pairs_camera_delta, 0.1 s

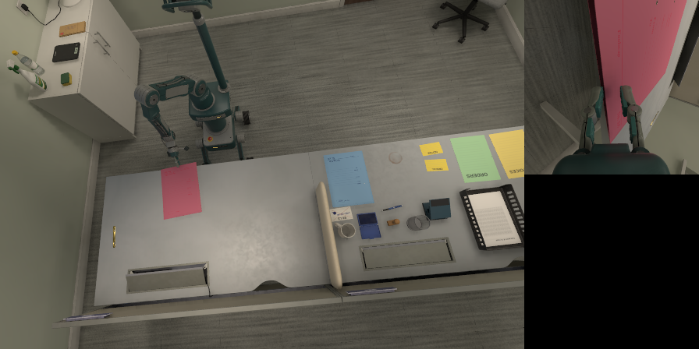R -568 -66 1683, 20 91 35, 4 35 -93, 20. Base. Camera 2302, -9 -29 -95

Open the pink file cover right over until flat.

position x=+0 y=+2 z=-2 | base forward=+0 left=+0 turn_left=+0.0
